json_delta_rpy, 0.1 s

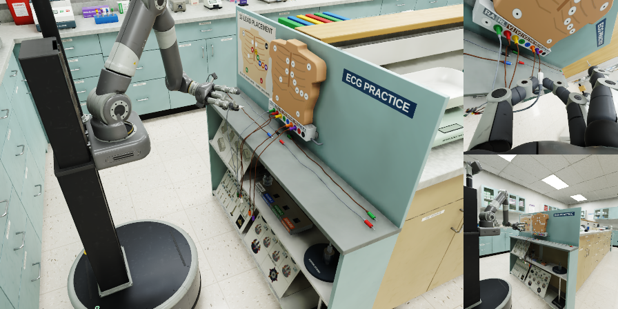R 550 39 936, 67 -69 -29, -33 -62 71, 5, tips 0 -16 175, 30 98 176, 0 12 177, -30 102 174. Base. Camera 4 -1159 1580, 33 76 -56, 91 -42 -2

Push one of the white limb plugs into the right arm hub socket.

{"arm": {"position": {"x": 7.0, "y": 9.5, "z": -11.7}, "rotation": {"roll": -2.2, "pitch": 1.6, "yaw": 3.2}, "grip": 0.00}}
